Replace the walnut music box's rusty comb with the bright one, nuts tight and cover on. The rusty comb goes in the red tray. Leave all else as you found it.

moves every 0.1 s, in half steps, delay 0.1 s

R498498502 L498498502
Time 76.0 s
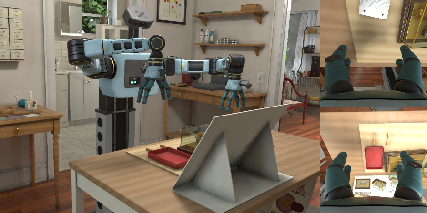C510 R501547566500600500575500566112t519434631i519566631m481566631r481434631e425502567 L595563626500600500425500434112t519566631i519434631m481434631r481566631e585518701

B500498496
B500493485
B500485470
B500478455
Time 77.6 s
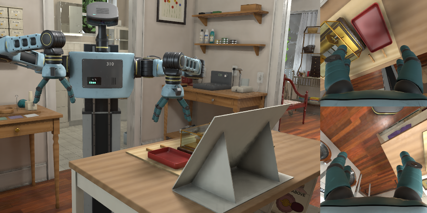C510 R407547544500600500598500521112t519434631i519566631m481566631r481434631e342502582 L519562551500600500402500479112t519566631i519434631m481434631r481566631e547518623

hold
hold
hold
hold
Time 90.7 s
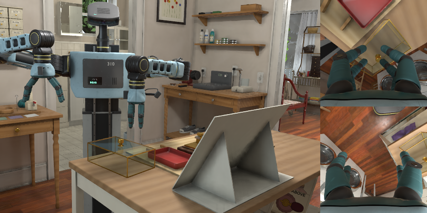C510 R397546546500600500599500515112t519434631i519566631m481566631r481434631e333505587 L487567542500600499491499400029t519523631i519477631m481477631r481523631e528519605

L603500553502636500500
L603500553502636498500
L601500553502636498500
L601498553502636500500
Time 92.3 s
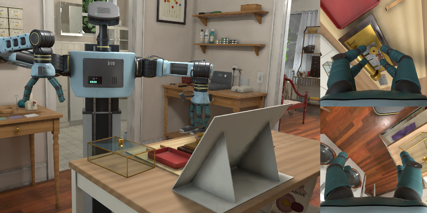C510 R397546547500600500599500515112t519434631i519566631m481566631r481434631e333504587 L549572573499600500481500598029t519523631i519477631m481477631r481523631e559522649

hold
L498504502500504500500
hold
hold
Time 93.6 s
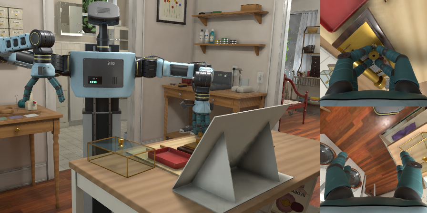C510 R397546546500600500599500515112t519434631i519566631m481566631r481434631e333504587 L550581573500600500488500599000t519509628i519493627m481494627r481506627e559524649

hold
Li500493503r500509503
Lr500504501
Lr500501501
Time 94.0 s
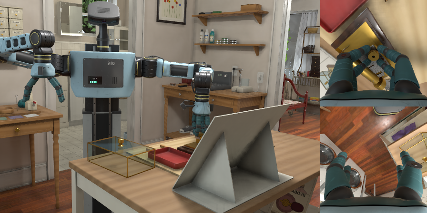C510 R397546546500600500599500515112t519434631i519566631m481566631r481434631e333504587 L550582573500600500488500599015t519516631i519485631m481485631r481516631e559524649

Lt500495500i500504500m500504500r500496500
hold
Lt500495500i500504500r500495500
Lt500495500i500504500m500504500r500495500
Lt500495500i500504500m500504500r500495500
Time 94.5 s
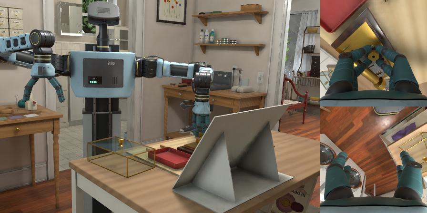C510 R397546546500600500599500515112t519434631i519566631m481566631r481434631e333504587 L550582573500600500488500599006t519511631i519488631m481488631r481512631e559524650

Lt500495500i500504500r500495500
Lt500496500i500504500m500504500r500495500
Li500504500m500504500r500495500
L498498500500498500500i500504500m500504500
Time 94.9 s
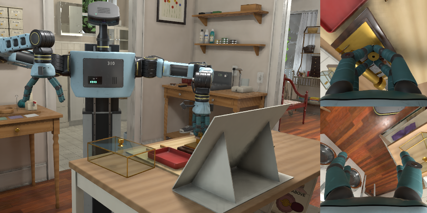C510 R397546546500600500599500515112t519434631i519566631m481566631r481434631e333504587 L550582573500600500488500599000t519506631i519492631m481492631r481508631e559524650

L498498500502496500500t500488494i500517492m500515492r500483491
L498500500500490500500t500481489i500527483m500526484r500473482
L498500502500480500500t500480489i500527483m500526484r500473483
L496498503500454500500t500478487i500531479m500530480r500470479
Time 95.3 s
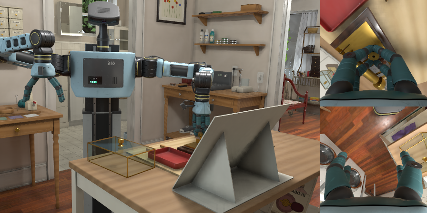C510 R397546546500600500599500515112t519434631i519566631m481566631r481434631e333504587 L551582573500600500484500599000t519504631i519494631m481496630r481502630e559524649

L496498503500416500500t499476484i500535474m500532476r500468475
L496498501500384500500t499473481i500538468m500536470r500464470
L496498501500364500500t499470477i500541462m500540463r500461463
L496498501500358500500t500468474i500544456m500542458r500458458e501494496
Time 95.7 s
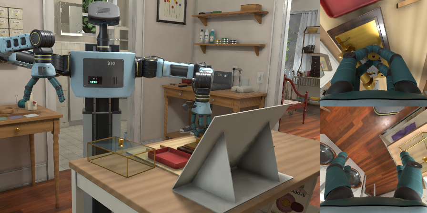C510 R397546546500600500599500515112t519434631i519566631m481566631r481434631e333504587 L551582573500600500451500587000t519503630i519494631m481495630r481503630e559524649

L496498501500356498500t500467473i500545454m500543456r500459456
L498498500500356498500i500545453m500543455
L498498500500354498500
L498498500500354500500
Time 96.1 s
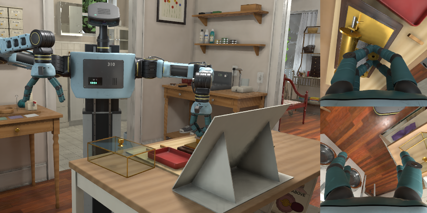C510 R397546547500600500599500515112t519434631i519566631m481566631r481434631e333505587 L551582573500600501404500526000t519503630i519494631m481495630r481502630e559524649

L498498502498354500500
L498498502498356500500
L498498502500356498500r500458455
L498498502500356500500
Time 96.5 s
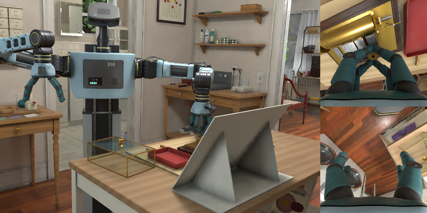C510 R397546546500600500599500515112t519434631i519566631m481566631r481434631e333505587 L550582573500600500414500449000t519503630i519494631m481494630r481502630e559524649

L498498502500356500500
L498498502500354500500
L496498503500354500500m500545454e499496496
L496498503500354500500
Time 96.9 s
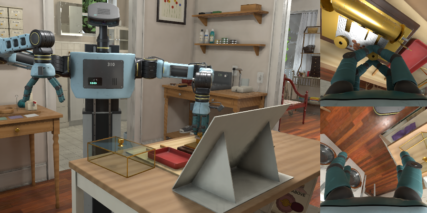C510 R397546546500600500599500515112t519434631i519566631m481566631r481434631e333505587 L551582573500600500477500403000t519503630i519494631m481493631r481502630e559525649

L496498503500356500500
L496498503500356500500
L496498503502356500500
L496498501502356500500
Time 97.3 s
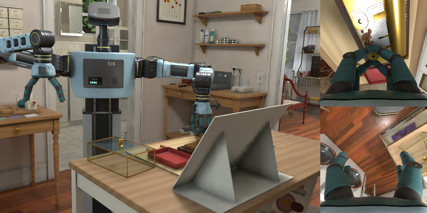C510 R397546546500600500599500515112t519434631i519566631m481566631r481434631e333505587 L551582573500600500562500421000t519503630i519494631m481493631r481502630e559524650

L498498500500356500500
L498500500500354500500
L498498500500354500500e500498498
L498498500500354500500
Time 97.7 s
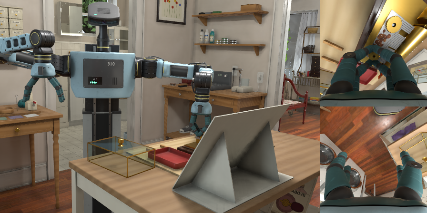C510 R397546546500600500599500515112t519434631i519566631m481566631r481434631e333505587 L550582573500600500598500480000t519503630i519494631m481493631r481502630e559525649

L498498502500356500500
L498500502500356500500
L500500502500356500500
L499500504500378500500
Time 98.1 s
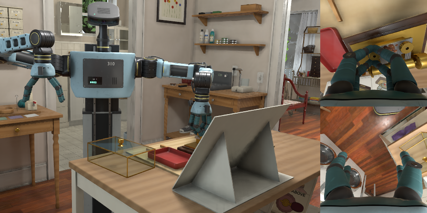C510 R397546546500600500599500515112t519434631i519566631m481566631r481434631e333505587 L550582573500600500583500556000t519503630i519494631m481493631r481502630e559525649

L499498504500422500500
L499500504500462500500
hold
hold
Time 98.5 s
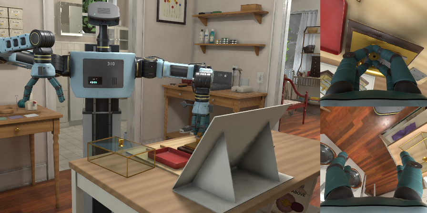C510 R397546546500600500599500515112t519434631i519566631m481566631r481434631e333505587 L550582573500600500543500590000t519503630i519494631m481493631r481502630e559525649

hold
L499498504500516500500t499468474i500545454m500545455r500459456
L499498504500536500500t499477483i500537469m500537469r500467471
L499498504500574500500t500496496i500514491m500514491r500490493e500496498
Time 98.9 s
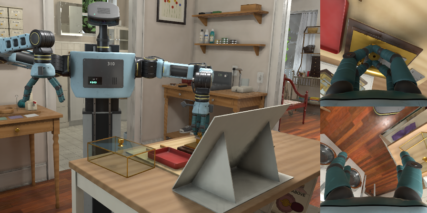C510 R397546546500600500599500515112t519434631i519566631m481566631r481434631e333505587 L550582573500600500544500590000t519503630i519494631m481493631r481502630e559525649

L498498502500608500500t500511501i500493500m500494500r500511501
L498498502500632500500t500511501i500490500m500490501r500514502
L496498503500644500500m500489502r500514502
L496498503500646500500i500494501
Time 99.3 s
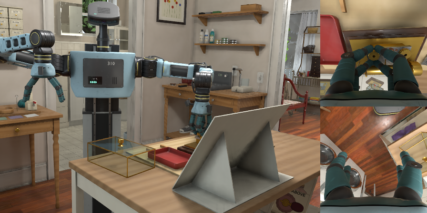C510 R397546546500600500599500515112t519434631i519566631m481566631r481434631e333504587 L551582573500600500580500560004t519511630i519490630m481491630r481508630e559525649

L498498502500646500500r500503500
L500498500500646500500m500499500e501492496
L500498500500648500500
L498498502500648500500
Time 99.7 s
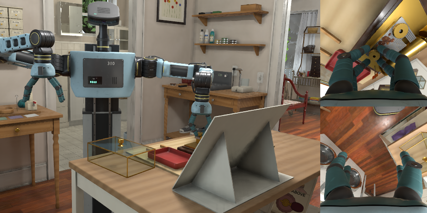C510 R397546546500600500599500515112t519434631i519566631m481566631r481434631e333504587 L550582573500600500599500483014t519515631i519485631m481484631r481516631e559525649

L498498502500648500500
L498498502500646500500
L498498502500646500500
L498498502498646500500
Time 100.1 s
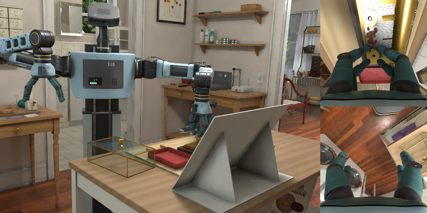C510 R397546546500600500599500515112t519434631i519566631m481566631r481434631e333505587 L550582573500600501555501416014t519515631i519485631m481484631r481516631e559524649

L498498502498648500500
L500498502498648500500
L500500502500648500500
L500500502500646500500e499496496
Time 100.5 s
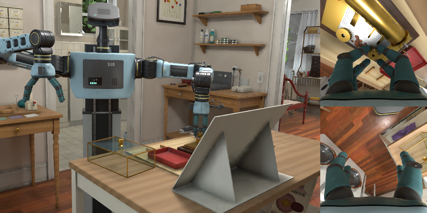C510 R397546546500600500599500515112t519434631i519566631m481566631r481434631e333505587 L550582573500600500477500403014t519515631i519485631m481484631r481516631e559524649

L498500502500646500500
L498498502498646500500
L498498502500648500500
L498498502500648500500
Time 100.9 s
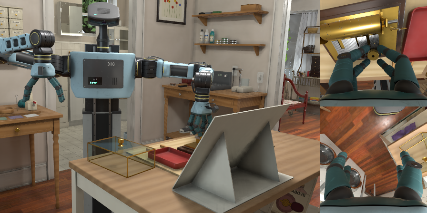C510 R397546546500600500599500515112t519434631i519566631m481566631r481434631e333505587 L550582573500600500409500459014t519515631i519485631m481484631r481516631e559524649

L498498502500648500500
L498498500500646500500
L500498500500646500500
L500498502500646500500e500496498
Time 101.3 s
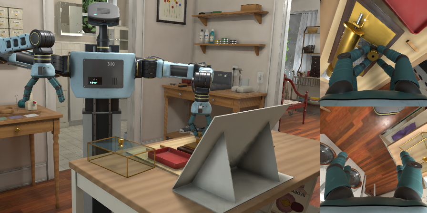C510 R397546546500600500599500515112t519434631i519566631m481566631r481434631e333505587 L550582573500600500404500529014t519515631i519485631m481484631r481516631e559524649

L498500502500646502500
L498498502500648502500
L498498502500640500500
L498498502500602500500
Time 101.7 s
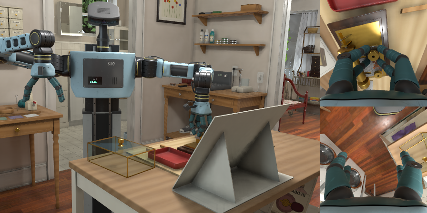C510 R397546546500600500599500515112t519434631i519566631m481566631r481434631e333504587 L550582573500600500455500589014t519515631i519485631m481484631r481516631e559524649

L498500502500558500500
hold
hold
hold
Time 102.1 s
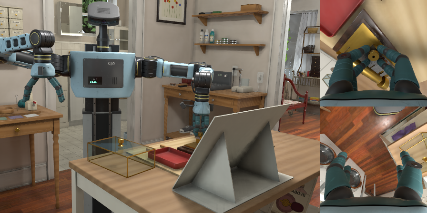C510 R397546546500600500599500515112t519434631i519566631m481566631r481434631e333504587 L550582573500600500498500600014t519515631i519485631m481484631r481516631e559524649

hold
L500498502t500496500i500505500m500505500r500496500
hold
L500498500t500496500i500505500m500505500r500496500
L500498500t500496500i500505500m500505500r500496500
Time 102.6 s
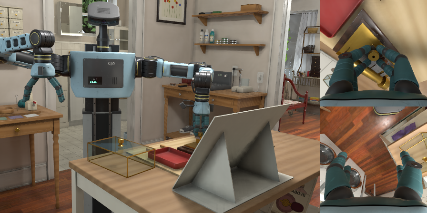C510 R397546546500600500599500515112t519434631i519566631m481566631r481434631e333504587 L550582573500600500498500600008t519512631i519488631m481488631r481514631e559524649

Lt500496500i500505500m500505500r500496500
Lt500496500i500505500m500505500r500496500
Lt500496500i500504500m500504500r500496500
Lt500496500m500503500r500496500
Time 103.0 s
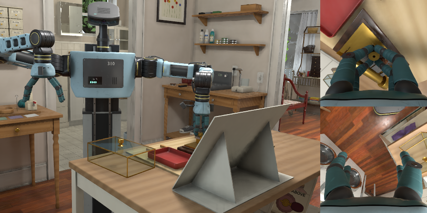C510 R397546546500600500599500515112t519434631i519566631m481566631r481434631e333504587 L551582573500600500498500600000t519507631i519493632m481494631r481509631e559524649

L498498502500492500500t500498500i500502499m500501500r500497500
L498498502500476500500t500489494i500518490m500517491r500484492
L498498502500446500500t500483489i500528481m500527482r500474483
L498498502500410500500t500482488i500529480m500529480r500473481
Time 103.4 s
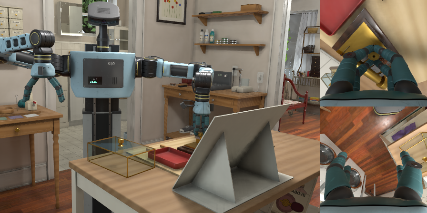C510 R397546546500600500599500515112t519434631i519566631m481566631r481434631e333504587 L551582573500600500491500600000t519505631i519495631m481495631r481506631e559524649

L498498502500380500500t500479487i500533476m500532476r500470478
L498498502500362498500t500476484i500536471m500536471r500466473e500498500
L498498502500356498500t499473481i500539465m500539465r500463468
L498498502500354498500t499471478i500542459m500542459r500460462
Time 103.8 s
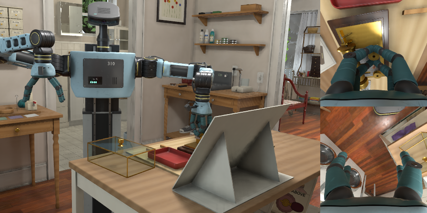C510 R397546546500600500599500515112t519434631i519566631m481566631r481434631e333504587 L551582573500600501434500575000t519505630i519496630m481495631r481505630e559524649

L496498503500354500500t499469475i500544454m500544454r500458457
L496498501498352500500t500469475
L498498500498352500500
L498498500500352498500t500469476e500498500
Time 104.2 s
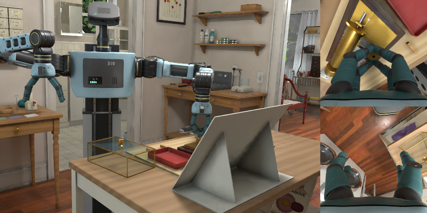C510 R397546546500600500599500515112t519434631i519566631m481566631r481434631e333504587 L551582573500600500400500493000t519504629i519496630m481496631r481504629e559525649

L498498500500354500500
L498498500500354500500
L498498500500352500500
L498498500500352498500
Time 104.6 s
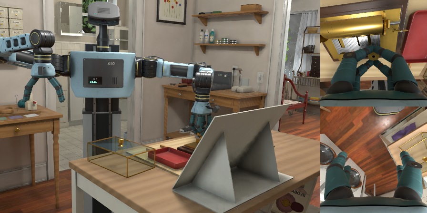C510 R397546546500600500599500515112t519434631i519566631m481566631r481434631e333504587 L551582573500600500429500430000t519504629i519495630m481495631r481504629e559524649

L498498500500352498500
L498498500500354498500e500498498
L498498500500354500500
L498498500500352500500
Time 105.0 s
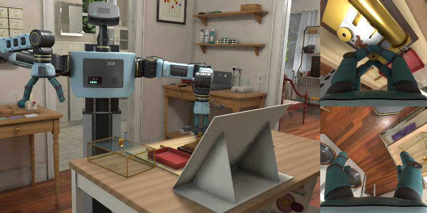C510 R397546546500600500599500515112t519434631i519566631m481566631r481434631e333504587 L551582573500600500512500401000t519504629i519495630m481496631r481504629e559524649

L498498500500352500500
L498498500500352500500
L498498500500354500500
L498498500500354500500e500498498
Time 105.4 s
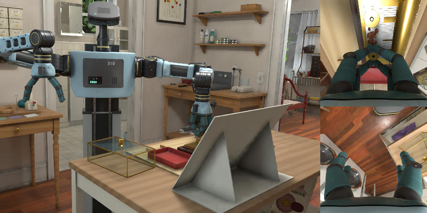C510 R397546546500600500599500515112t519434631i519566631m481566631r481434631e333504587 L551582573500600500574500433000t519504629i519496630m481496631r481504629e559525649

L498498500500352500500
L498498500500352500500
L498498500500352500500
L498498500500354500500
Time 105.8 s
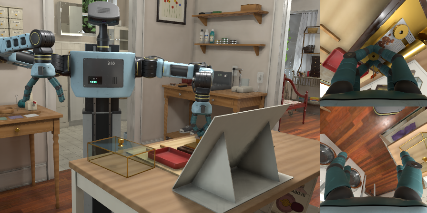C510 R397546547500600500599500515112t519434631i519566631m481566631r481434631e333504587 L551582573500600500600500508000t519504629i519496630m481496631r481504629e559524649

L498498500500354500500
L498498500500352500500e501494496
L498498500500376500500
L498498502500420500500
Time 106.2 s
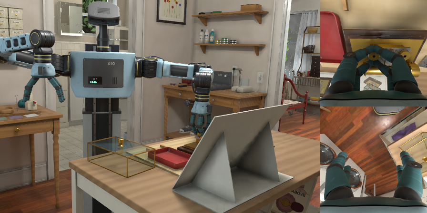C510 R397546546500600500599500515112t519434631i519566631m481566631r481434631e333504587 L550582573500600500563500578000t519504629i519496630m481496631r481504629e559525649

hold
Lt499471478i500543457m500543457r500460461
Lt499475483i500539467m500538467r500465470
Lt500477485i500536471m500536471r500467474
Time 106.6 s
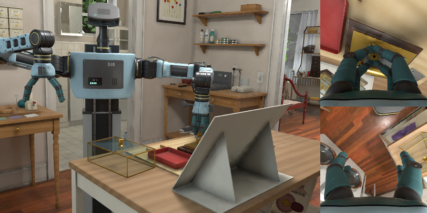C510 R397546546500600500599500515112t519434631i519566631m481566631r481434631e333505587 L550582573500600500542500591000t519504629i519495630m481495631r481504629e559524649

L498498502500502500500t500478486i500536472m500535472r500468475
L498498502500514500500t500485491i500527481m500527481r500476483
L498498502500534500500t500499499i500507495m500507495r500495496
L498498502500572500500t500510502i500491500m500491500r500509501
L498498502500608500500t500510502i500489501m500489501r500510502
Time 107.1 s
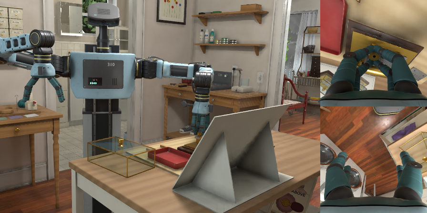C510 R397546546500600500599500515112t519434631i519566631m481566631r481434631e333505587 L550582573500600500551500586000t519506629i519495630m481494630r481506629e559524649

L500498502500632500500i500491501m500491501
L500498502500642500500r500505501
L500498502500646500500
L498498502500646500500
